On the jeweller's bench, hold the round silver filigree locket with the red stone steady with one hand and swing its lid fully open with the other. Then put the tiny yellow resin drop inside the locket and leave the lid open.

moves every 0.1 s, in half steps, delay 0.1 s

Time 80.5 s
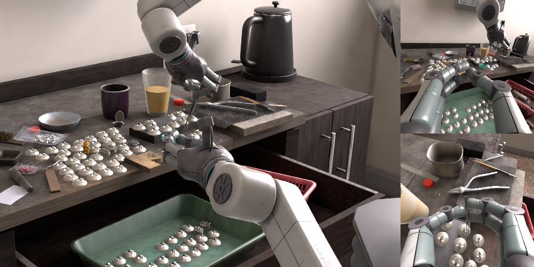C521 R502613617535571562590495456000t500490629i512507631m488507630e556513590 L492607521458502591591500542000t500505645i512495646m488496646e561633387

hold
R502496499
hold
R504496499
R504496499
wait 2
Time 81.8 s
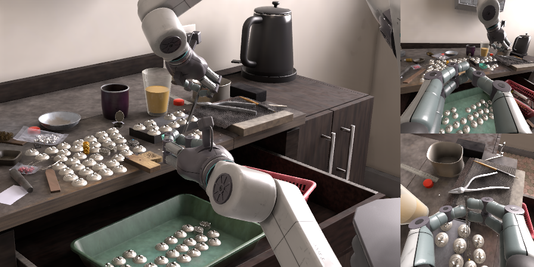C521 R503614617535571562589495456000t500490629i512507631m488507630e556513590 L492607521458502591591500542000t500505645i512495646m488496646e561633387

hold
hold
R501494497
hold
R501492496
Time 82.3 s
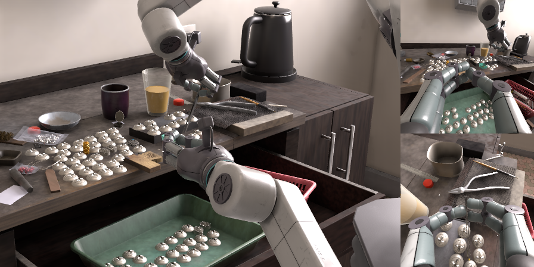C521 R502613617535571562590495456000t500490629i512507631m488506630e556513590 L492607521458502591591500542000t500505645i512495646m488496646e561633387

R501492496
R501488497
R504486499
R504484499
R503482497
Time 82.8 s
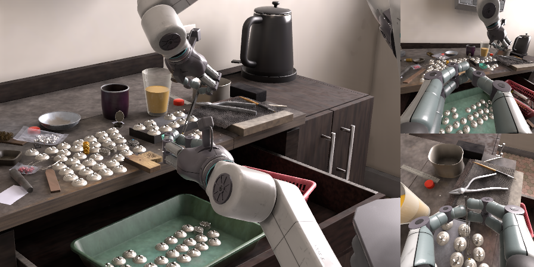C521 R502612617535570562590495456000t500490629i512507631m488506630e557513590 L492607521458502591591500542000t500505645i512495646m488496646e561633387

hold
R501492497
R502496499
hold
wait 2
R499486498500496500500
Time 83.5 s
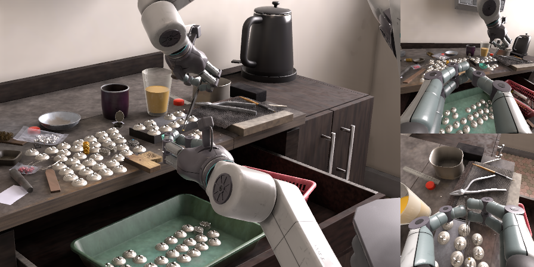C521 R502610617535570562590495456000t500490629i512507631m488506630e557512590 L492607521458502591591500542000t500505645i512495646m488496646e561633387

R497476499500494500500
R494464500501490502500
R490460501501486502500
R480464503503478501500
R465470503504470501500
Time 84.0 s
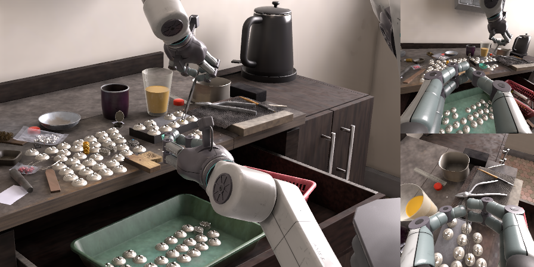C521 R500604617529571565593496464000t500490629i512507631m488506630e560509590 L492607521458502591591500542000t500505645i512495646m488496646e561633387

R453480504505464502500
R442486505506460504500
R439490506506456504500
R436490505505454502500
R436490505505454502500
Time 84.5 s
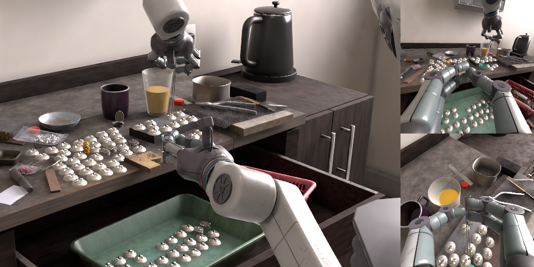C521 R485600619503568573600499497000t500490629i512507631m488506630e561506588 L492607521458502591591500542000t500505645i512495646m488496646e561633387

R436490505504454505500
R437490507504454505500
R439490506506454504500
R441490501506454504500
R444492496506454504500
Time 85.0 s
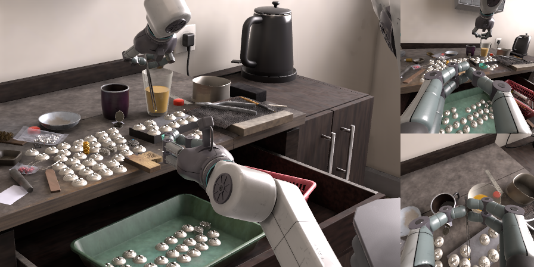C521 R468599621472564571593500536000t500490629i512507631m488506630e562507589 L492607521458502591591500542000t500505645i512495646m488496646e561633387

R446492491504454505500
R449494488504454505500
R451496485506454504500
R448496484506454504500
R450494483505454502500
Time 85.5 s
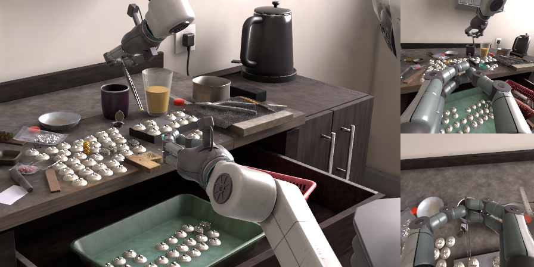C521 R453598619444560557571500570000t500490629i512507631m488506630e564509592 L492607521458502591591500542000t500505645i512495646m488496646e561633387

R451494485505454502500
R451496485506456504500
R453498486504458505500
R462502488503464503500
R473508490503474503500
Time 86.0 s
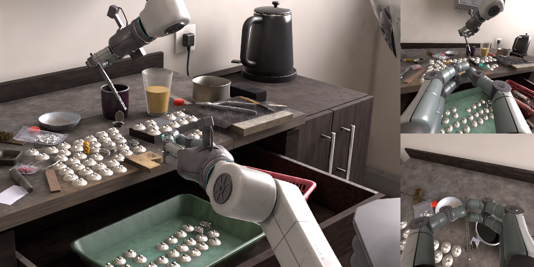C521 R439598615425557534540498592000t500490629i512507631m488506630e563513593 L492607521458502591591500542000t500505645i512495646m488496646e561633387

R483518493501482502500
R492524496501488502500
R497520499501492502500
R501516497
R501504497500498500500
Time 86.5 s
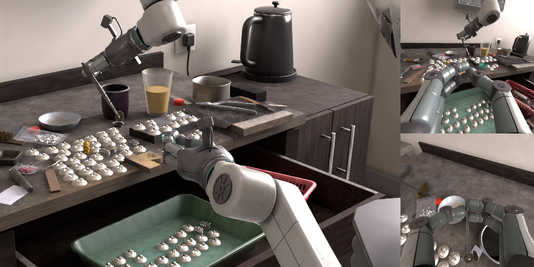C521 R435604614421556524528498596000t500490629i512507631m488506630e559516593 L492607521458502591591500542000t500505645i512495646m488496646e561633387

R503500497
hold
hold
R504500499
R503502497
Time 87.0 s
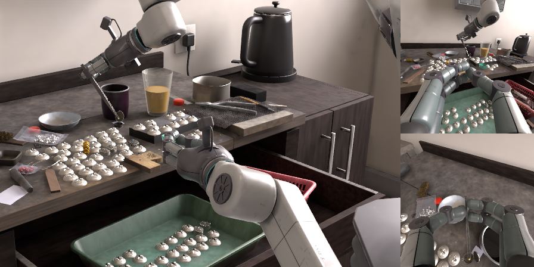C521 R435605614421556524527498596000t500490629i512507631m488506630e559516593 L492607521458502591591500542000t500505645i512495646m488496646e561633387

R502506495
R501506496
R501506496
R501506497
R503506497
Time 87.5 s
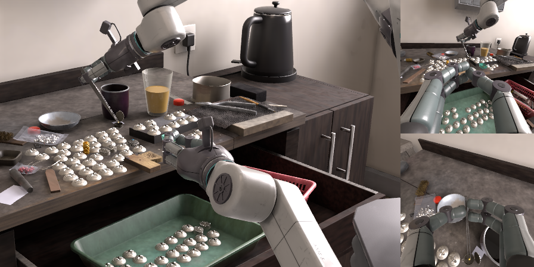C521 R435607613421556524527498596000t500490629i512507631m488506630e559519595 L492607521458502591591500542000t500505645i512495646m488496646e561633387

R503504497
R503500497
R503500497
hold
hold
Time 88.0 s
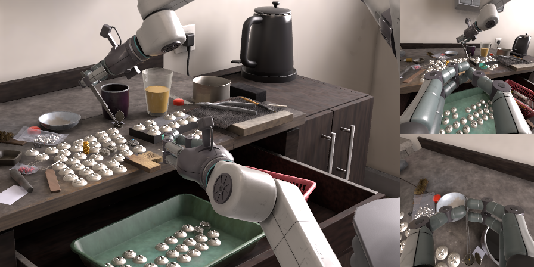C521 R435609613421556524527498596000t500490629i512507631m488506630e559521596 L492607521458502591591500542000t500505645i512495646m488496646e561633387

hold
Rt500503498i500498499m500498499
hold
Rt500502499i500499500
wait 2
Rm500499500
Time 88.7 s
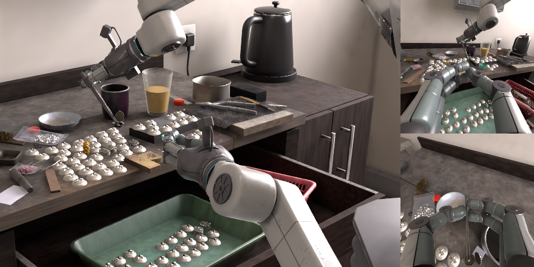C521 R435609613421556524527498596000t500490629i512507631m488507630e559521596 L492607521458502591591500542000t500505645i512495646m488496646e561633387

hold
hold
hold
Rt500502499
hold
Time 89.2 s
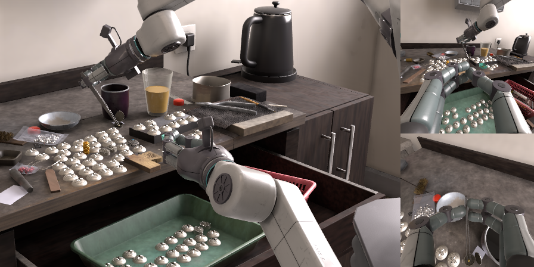C521 R435609613421556524527498596000t500490629i512507631m488507631e559521596 L492607521458502591591500542000t500505645i512495646m488496646e561633387

hold
hold
hold
hold
hold
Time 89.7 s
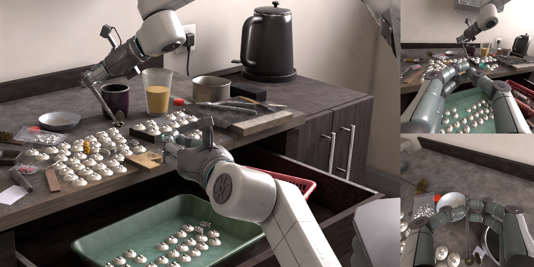C521 R435609613421556524527498596000t500490630i512507631m488507631e559521596 L492607521458502591591500542000t500505645i512495646m488496646e561633387

hold
hold
R501492497
R503486497
R503476497
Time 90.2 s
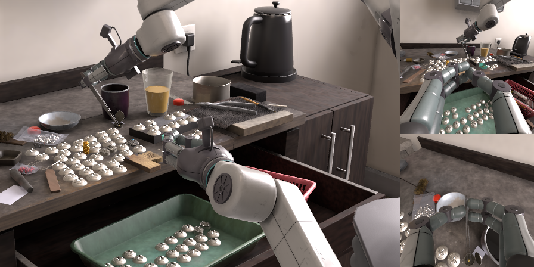C521 R435609613421556524527498596000t500490630i512507631m488507631e559521596 L492607521458502591591500542000t500505645i512495646m488496646e561633387

R505468496
R507456496
R511448494500506500500e495452472
R525448498497518499500e514464487
R544456504497530497500e528482503
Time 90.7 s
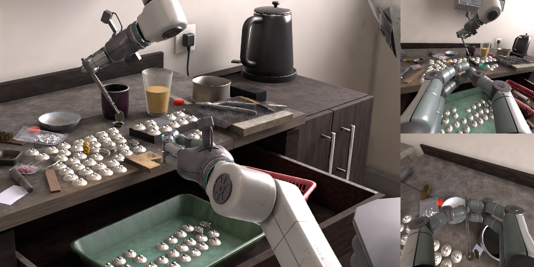C521 R436599613421556526530498595000t500490630i512507631m488507631e560513592 L492607521458502591591500542000t500505645i512495646m488496646e561632387

R562472515494546496500e530490507
R570478520494558496500
R575484523494564496500
R578484524494566494500
R580486523494568494500
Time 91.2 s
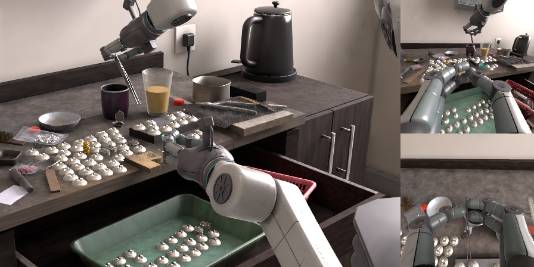C521 R453594618441560554568501573000t500490630i512507631m488507631e567509593 L492607521458502591591500542000t500505645i512495646m488496646e561632387

R586490521494568494500
R592494515494566496500
R599498511493568498500
R604502507493568498500
R605504504493568498500
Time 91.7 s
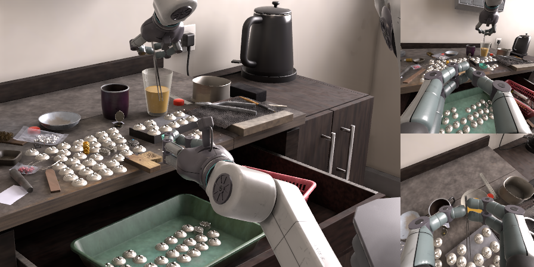C521 R476593623481566573597502523000t500490630i512507631m488507631e567504590 L492607521458502591591500542000t500505645i512495646m488496646e561632387

R609504503493568498500e496496495
R606504502494566500500e503500501
R599508500498562507500
R593512494505554515500
R582518487514546529500
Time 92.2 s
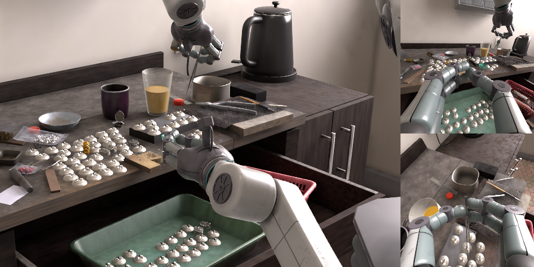C521 R503596624519569569595505468000t500490630i512507631m488507631e570503590 L492607521458502591591500542000t500505645i512495646m488496646e561632387

R573522477524538538500
R565526474530534545500
R562526470533532548500
R559526469533530548500
R557528470533530548500
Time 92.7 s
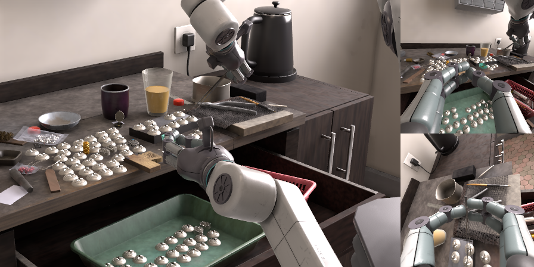C521 R520602618518560578571547447000t500490630i512507631m488507631e575501590 L492607520458502591591500542000t500505645i512495646m488496646e561632387

R558528472533530548500
R560530471536530549500
R558528472536530549500
R558528472534530550500
R554526473533528548500
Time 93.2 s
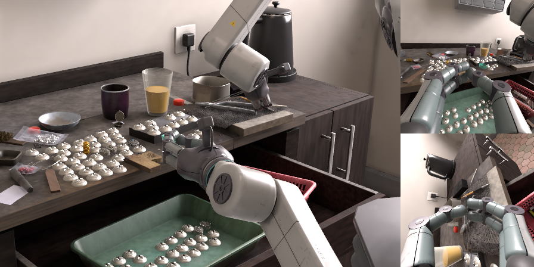C521 R535610612518542589530584454000t500490630i512507631m488507631e569508593 L492607521458502591591500542000t500505645i512495646m488496646e561632387

R554530473532526544500
R542534479525522536500
R527538487517516526500
R514542493510508516500e470558506
R503544497t500501499m500497498
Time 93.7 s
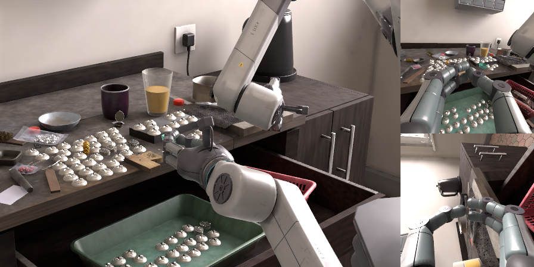C521 R544618607524529593496596471000t500490630i512507631m488507631e562525599 L492607521458502591591500542000t500505645i512495646m488496646e561632387

R499538498501500502500
R497528499
R500514500
hold
hold
